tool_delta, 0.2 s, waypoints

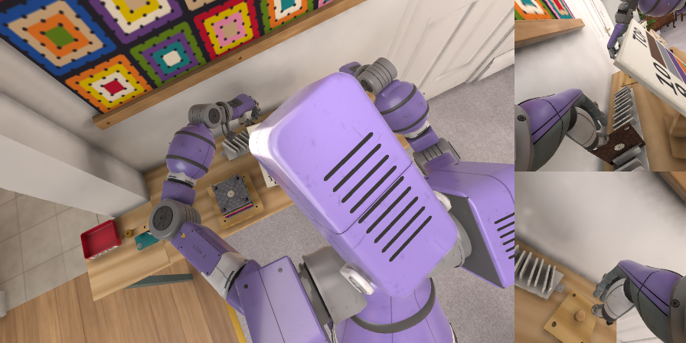R 173 806 565, 2 100 4, -30 -3 95, 13, tips 15 33 124, 24 61 126, 7 61 125, -10 41 65. L -146 792 477, 9 99 10, -64 14 -75, 11, tips 15 -34 124, 24 -60 125, 7 -61 125, -10 -40 66. Base. Camera 926, -15 93 34, 99 16 0

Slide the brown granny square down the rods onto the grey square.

R495502505503504506499t500501500m500500500r500500500 L500500500500500500499t500500500i500500500r500500500 B500500500
